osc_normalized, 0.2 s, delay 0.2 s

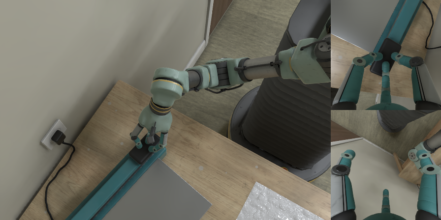R 377 67 422, 0 0 -100, 0 100 0, 142, tips 0 -82 147, 71 41 147, -71 41 147. L 388 580 140, 3 48 -88, 65 66 38, 18, tips 0 23 148, 17 -7 147, -8 -5 143. Camera 142 820 1235, 22 -30 -93, -86 -52 -3

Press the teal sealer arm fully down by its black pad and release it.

[-0.002, -0.003, 0.001, 0.000, 0.000, 0.000, -1.00, 0.000, 0.000, 0.000, 0.000, 0.000, 0.000, 0.000, 0.000, 0.000, 0.007, 0.070, 0.248, 0.000, 0.000, 0.000, -0.23, 0.000, -0.010, 0.001, 0.000, 0.000, 0.000, -0.062, -0.027, -0.011]
